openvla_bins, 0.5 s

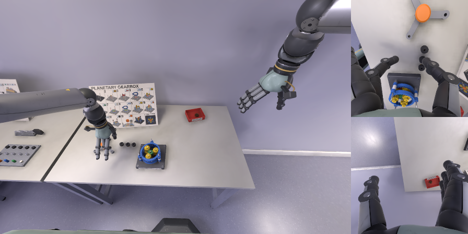R 337 -43 516, 0 68 73, -100 -2 2, 126, tips 0 -75 145, 23 74 147, 0 74 147, -23 74 147. L -357 142 735, 0 71 70, 10 -70 71, 48, tips 0 36 145, 23 -102 130, 0 -30 147, -23 -102 129. Base. Camera 744, 0 -68 -73

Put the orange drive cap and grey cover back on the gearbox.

128 128 128 128 128 128 255 128 128 128 128 128 128 128 128 128 128 128 128 77 125 150 129 120 120 84 128 123 128 128 127 127 128 126 128 128 129 128 128 128 128
